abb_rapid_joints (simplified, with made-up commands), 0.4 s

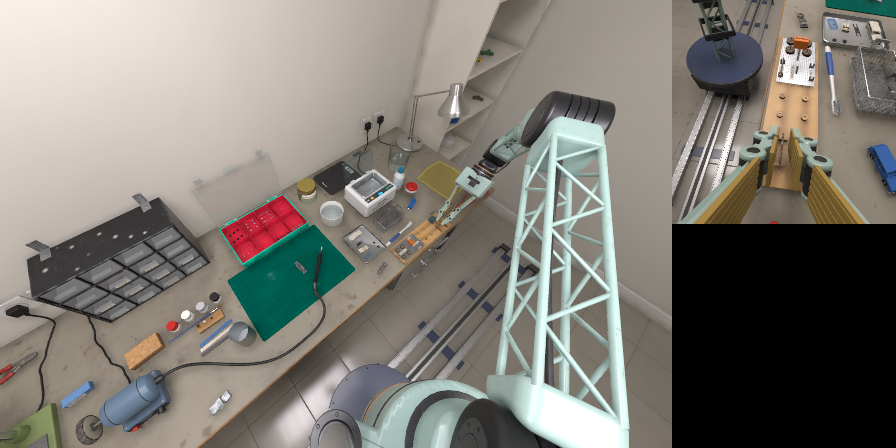R joints 6 81 59 15 74 16, 839 -5 823, -51 30 -81, 51 86 0, 15. Torso joints 341. Base. Camera 47 234 1758, 53 19 -83, 34 -94 0
MoveAbsJ [6.3,81.0,58.9,14.9,74.4,16.2], v10, fine, tool0;
g_MoveTo 15.0;
Set_torso [340.5];
Set_base [0.0,0.0,0.0];

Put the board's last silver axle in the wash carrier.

MoveAbsJ [6.3,81.3,58.8,14.9,74.0,16.1], v20, fine, tool0;
